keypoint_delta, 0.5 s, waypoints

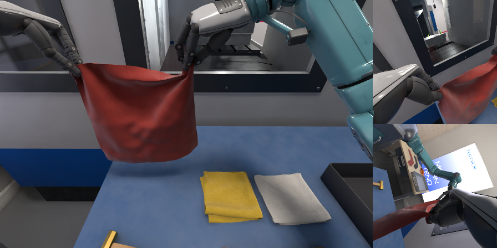R 5 107 366, -44 84 31, -86 -30 -40, 0, tips 16 43 125, 22 51 126, 4 49 124. L -232 119 367, 42 90 4, -8 9 -99, 0, tips 16 -40 124, 21 -50 125, 5 -44 124. Base. Head 0 36. Camera 469, 0 58 81, 100 0 0

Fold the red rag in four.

R505517525500501499500501499t503530485i497479490m501492496 L501513522492504505491504505t504470485i498521489m500507495 B500500500
